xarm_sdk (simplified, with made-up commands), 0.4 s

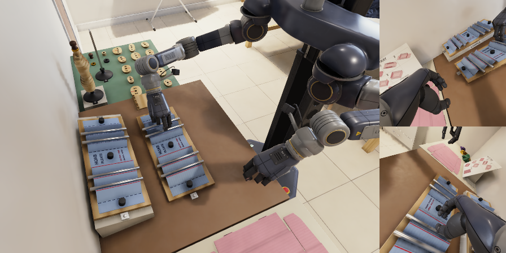R 543 -61 82, 0 0 -100, 2 100 0, 18, tips 15 30 125, 24 62 125, 6 64 126, -10 42 57, -22 41 52. L 383 312 169, 8 -17 -98, -100 0 -8, 27, tips 15 -26 124, 23 -68 125, 7 -68 125, -10 -40 66, -21 -39 60. Base. Camera 706 584 790, -26 -62 -74, -92 39 -1
right.set_servo_cartesian([542.8, -61.3, 82.3, -179.9, -0.1, 178.6])
right.set_gripper_position(162)
right.move_thumb(15.3, 29.5, 124.5)
right.move_index(23.5, 62.0, 125.4)
right.move_middle(6.5, 63.7, 125.7)
right.move_ring(-9.8, 42.3, 56.7)
right.move_little(-22.0, 40.9, 51.7)
left.set_servo_cartesian([383.1, 312.2, 168.8, -175.1, -9.9, -90.8])
left.set_gripper_position(238)
left.move_thumb(14.9, -26.0, 124.4)
left.move_index(23.4, -67.9, 125.4)
left.move_middle(6.6, -67.8, 125.0)
left.move_ring(-9.7, -40.4, 65.9)
left.move_little(-21.2, -39.0, 59.8)
base.move(0.0, 0.0, 0.0)

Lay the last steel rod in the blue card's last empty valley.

right.set_servo_cartesian([515.9, -102.6, 104.1, -181.8, -1.1, 164.2])
right.set_gripper_position(148)
right.move_thumb(15.4, 30.4, 124.8)
right.move_index(23.6, 61.9, 125.2)
right.move_middle(6.5, 62.5, 125.6)
right.move_ring(-9.7, 39.3, 64.3)
right.move_little(-21.6, 39.8, 56.8)
left.set_servo_cartesian([382.6, 311.5, 169.2, -175.1, -9.8, -90.8])
left.set_gripper_position(240)
left.move_thumb(15.0, -26.5, 124.4)
left.move_middle(6.6, -67.9, 125.0)
left.move_ring(-9.7, -40.4, 66.0)
left.move_little(-20.6, -38.9, 59.1)
base.move(-0.1, -0.2, 0.0)
